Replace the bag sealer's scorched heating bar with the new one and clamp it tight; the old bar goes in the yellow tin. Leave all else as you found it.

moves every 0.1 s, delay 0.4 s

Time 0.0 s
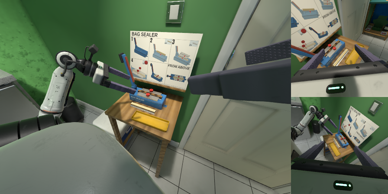C538 R529515286465552578587487547128e607526211 L480564358580554527530504405128e400586300 E545538

hold
R500498500 L500498500
R500493500e500493500 L500493500e500493500
R500485500e500485500 L500485500e500485499
R500479500e500479500 L500479500e500479500
R500475500e499476501 L500475500e500477502
R500474500e499475501 L500474500e500476503
R500476500e500477500 L500476500e499477502
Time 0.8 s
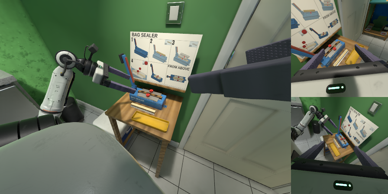C538 R529515286465552578587487547128e607527211 L480564358580554527530504405128e400586300 E545538

R500481500e500480500 L500480500e500480500
R500481500e500480500 L500481500e500480499
R500479500e500479500 L500479500e500479500
R500478500e500479500 L500479500e500479500
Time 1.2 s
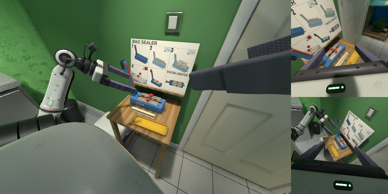C538 R530513286465553578587487547128e607526211 L480563358580554527530504405128e400586301 E545538

R500479500e500479500 L500480500e500480500
R500481500e500481500 L500481500e500481499
R500483500e501482500 L500483500e500482498
R500487500e501485499 L500487500e501485495
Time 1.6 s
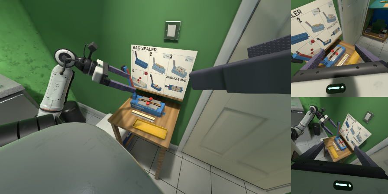C538 R530513286465552578587487547128e607526211 L480563358580554527530504405128e400586301 E545538

L500494500
hold
hold
hold
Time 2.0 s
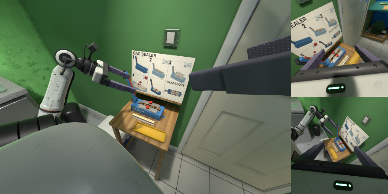C538 R529514286465552578587487547128e607526211 L480563359580554527530504405128e400586301 E545538

hold
hold
B500500504
B501500511
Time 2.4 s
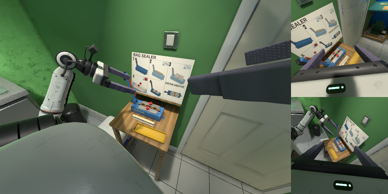C538 R529515286465552578587487547128e607527211 L480564358580554527530504405128e400586300 E545538

B502500520
B502500530
L499500500 B503500539
R499499500 B504500546
B504500554
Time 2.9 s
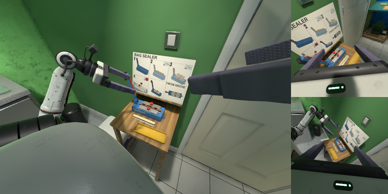C538 R529515286465552578587487547128e607526211 L480564359580554527530504405128e400586300 E545538

B504500561
R499500500 L499500500 B505501566
R499500500 B506501570
B506500575
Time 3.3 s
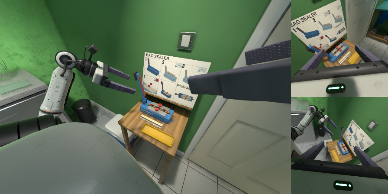C538 R529515286465552578587487547128e607526211 L480564358580554527530504405128e400586300 E545538

B506500578
B506501579
L499500500 B506501580
B506500580
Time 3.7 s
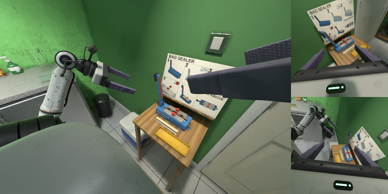C538 R529515286465552578587487547128e607526211 L480564358580554527530504405128e400586300 E545538

B505500578
B505500574
B505501571
L501500500 B505501567
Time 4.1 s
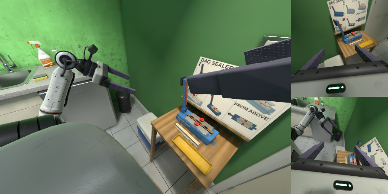C538 R529515286465553578587487547128e607526211 L480564358580554527530504405128e400586300 E545538

B505500561
B504500554
B504500547
B503500539
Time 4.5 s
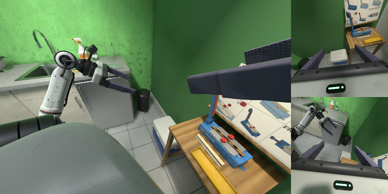C538 R529515286465552578587487547128e607526211 L480564358580554527530504405128e400586300 E545538

L501500500 B502500530
B502500521
L501500500 B501500512
R501500500 L502500501
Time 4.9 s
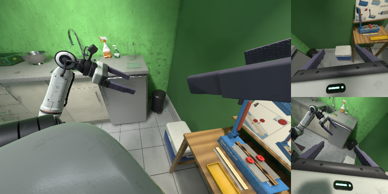C538 R529515286465552578587487547128e607526211 L480564358580554527530504405128e400586300 E545538

hold
hold
hold
hold
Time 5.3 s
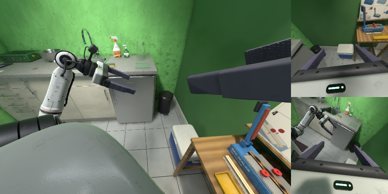C538 R529515286465552578587487547128e607526211 L480564358580554527530504405128e400586300 E545538

E496500
E478502
E450505
E418509
E389512
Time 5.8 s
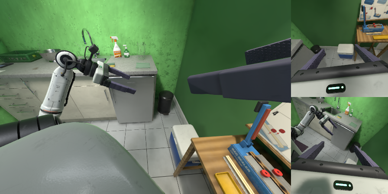C538 R529515286465552578587487547128e607526211 L481564359580554527530504405128e400585300 E545538

E366515
E354516
E352516
E361515
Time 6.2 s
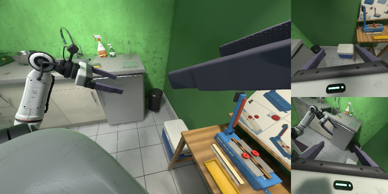C539 R518514291452552571578487562128e608526231 L458564354574554541546504411128e389585282 E535539

E381512
E409509
E444506
hold
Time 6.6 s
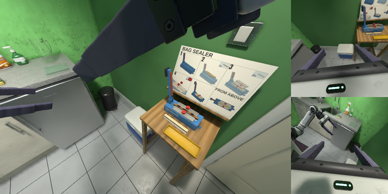C543 R478513292421552531528487595128e586524294 L393562309537554575588504453128e377584211 E500543

hold
hold
hold
hold
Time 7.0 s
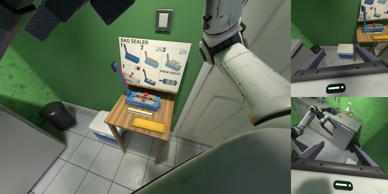C545 R452512278415552493485487598128e549523326 L368561256501554584600504496128e396583160 E475545

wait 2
R499502505499502500500
R496508519496506498500
R493519540492513496500e507517503
R493533562488520493500e510528504
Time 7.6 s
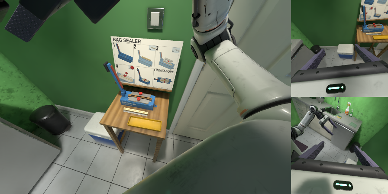C546 R451512276415552490481487597128e545523328 L367561251498554584600504500128e398582157 E472546

R497550580485526491500e514535503
R505569591484532488500e519540501
R519587595483536485500e523542498
R534600590484537482500e526541495
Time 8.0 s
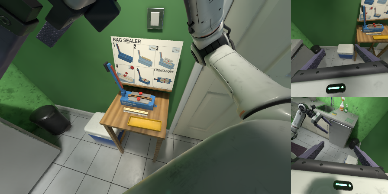C546 R449518289417555497495497600128e547527329 L367561251498554584600504500128e398582157 E472546

R548605579486537480500e525539492
R558602563489534480500e524536489
R562592545492529481500e522528489
R557574530495523483500e518521490
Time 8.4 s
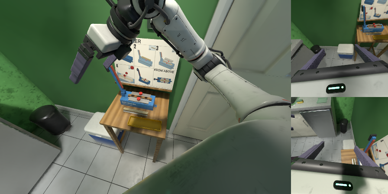C546 R454550328434573518544518588128e555544329 L367561251498554584600504500128e398582157 E472546

R544551518497516487500e512516492
R525527508499509492500e506508496
R510510503
R502501501500501499500
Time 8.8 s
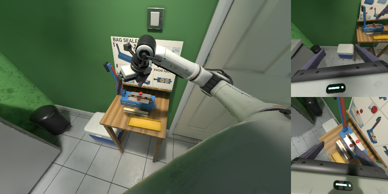C546 R478593353469591528583511555128e566560324 L367561251498554584600504500128e398582157 E472546

hold
hold
R498507506493522503460
R497516511487545506460
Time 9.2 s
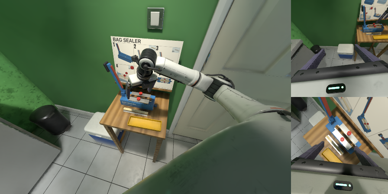C546 R488603356482594529589504545128e570564322 L367561251498554584600504500128e398582157 E472546

R497520512485554506460
R498518513486555505460
R498518513488555503460
R497519512490554501460e474500500
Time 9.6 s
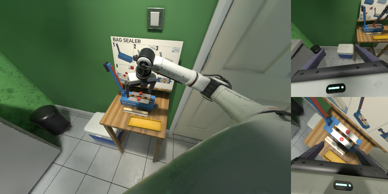C546 R487605358485595526597509523126e568564323 L367561251498554584600504500128e398582157 E472546

R497519511492555501460e476498500
R498519509493555501475
R499520505493549501500
R500519502494540501500
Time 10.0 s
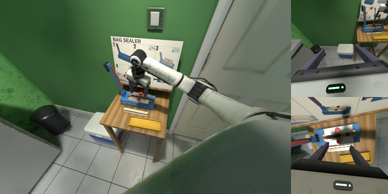C546 R486614363496599513580511441078e555569322 L367561251498554584600504500128e398582157 E472546

R500511501497524501500
R500503500500508501500
hold
hold
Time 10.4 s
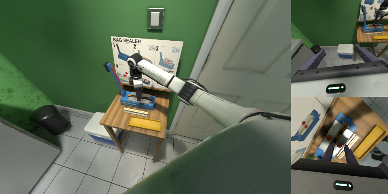C546 R486623366501600501515501401042e545569321 L367561251498554584600504500128e399583157 E472546

hold
hold
R501502500
R502503499500500500460
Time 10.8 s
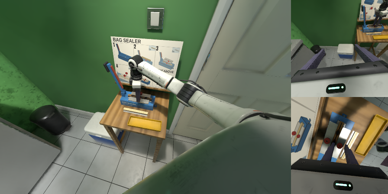C546 R486625367500600500501500400042e544570321 L367561251498554584600504500128e399583157 E472546

R501502499500500500460
R500501500500500500460
hold
R500500500500500500471
hold
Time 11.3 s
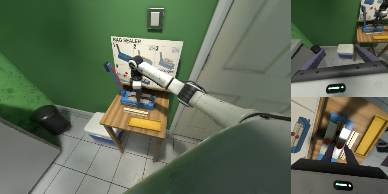C546 R486625366500600500502500400042e544571320 L367561251498554584600504500128e399583157 E472546

R500500500500496500500
R500499500500475500500
R500499500500453499500
R500499500500444500500
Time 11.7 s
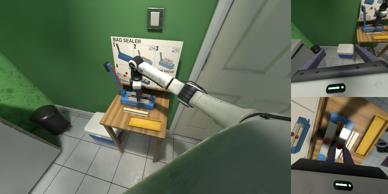C546 R486626366500600500502500400024e544571320 L367561251498554584600504500128e399583157 E472546

R500499500500443500500
R500499500500442500500
R500499500500442500500
R500499500500442500500
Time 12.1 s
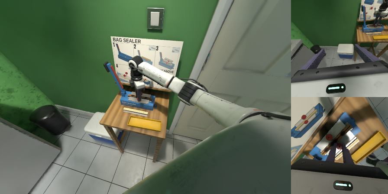C546 R486626366500600500547500412024e545569321 L367561251498554584600504500128e399583157 E472546

R500499500500442500500
R500499499500442500500e501496502
R500499499500442500500
R500499500500442499500
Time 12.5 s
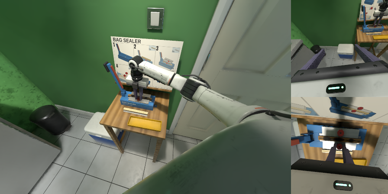C546 R486626366500600500598500480024e547565323 L367561251498554584600504500128e399583157 E472546

R500499500500442499500
R500499500500442500500
R500499500500442500500
R500499500500442500500
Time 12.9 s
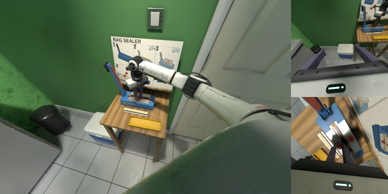C546 R486626366500600500577500563024e548563324 L367561251498554584600504500128e399583157 E472546

R500499500500442500500
R500499500500442500500
R500499500500442500500
R500499500500442499500
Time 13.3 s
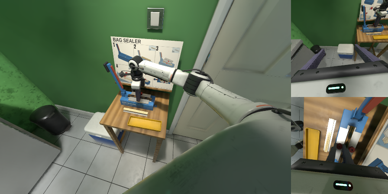C546 R486626366500600500500500600023e549560325 L367561251498554584600504500128e399583157 E472546

R500499500500442499500e500498500
R500499500500441500500
R500499500500441500500
R500499500500442500500
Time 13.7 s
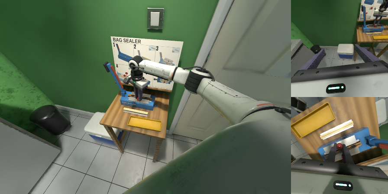C546 R486626366500600500423500564023e550557326 L367561251498554584600504500128e399583157 E472546

R500499500500446499510
R500499500500467499500
R500499500500489500500
R500499500500498500500
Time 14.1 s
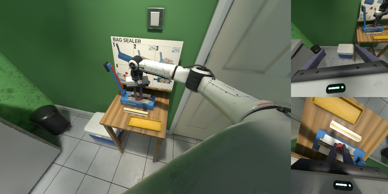C546 R486625366500600500402500480023e550556327 L367561251498554584600504500128e398582157 E472546

hold
hold
hold
hold
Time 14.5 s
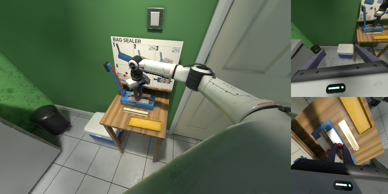C546 R486625366500600500418500443029e550554327 L367561251498554584600504500128e399582157 E472546

R501501500500525500500
R501502500500550500500
R500501500500558500500
R499500499500559500500
R500500500500559500500
R500500500500559500500e498508498
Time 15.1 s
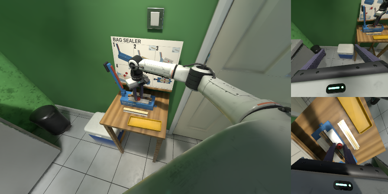C546 R486625366500600500410500455033e550555327 L367561251498554584600504500128e399582157 E472546

R500500500500559500500
R500500500500559500500
R501500500500559500500
R500500500501559500500
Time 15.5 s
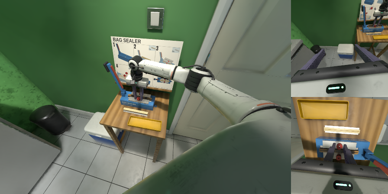C546 R486625366500600500409500542033e550556327 L367561251498554584600504500128e399582157 E472546

R500500500501558500500
R500500500500558500500
R500501500500559500500
R500500500500559500500
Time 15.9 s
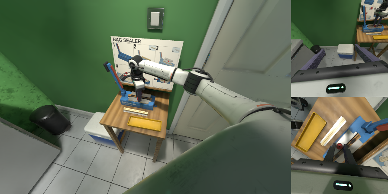C546 R486625366500600500476500597033e549559326 L367561251498554584600504500128e398582157 E472546

R500500500500559500500e498509496
R500500500500559500500
R500501499500558500500
R500500500501558499500
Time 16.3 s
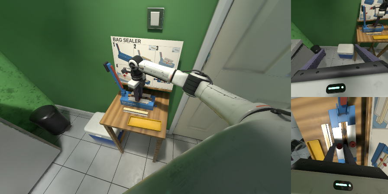C546 R486625366500600500561500579033e548561325 L367561251498554584600504500128e398582157 E472546

R500500500500559499500
R499499500500559500500
R500500500500558500500
R500501500500554500467
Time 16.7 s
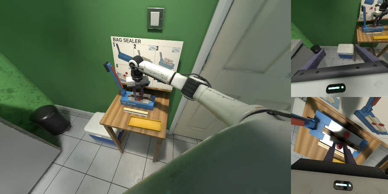C546 R486625366500600500600500502033e548565324 L367561251498554584600504500128e399582157 E472546

R500500500500534500500
R500500500500512499500
hold
R500500500500496500500
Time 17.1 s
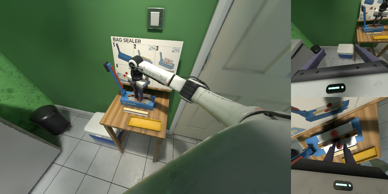C546 R486625366500600500565500424033e546567322 L367561251498554584600504500128e398582157 E472546

R500500500500475500500e501500500
R500500500500452500500
R500500500500443500500
R500500499500442500500
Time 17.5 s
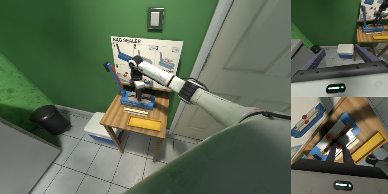C546 R486625366500600500538500408025e545568322 L367561251498554584600504500128e398582157 E472546

R500500499500441500500
R500500499500441500500
R500500499499441500500
R501500499499441500500
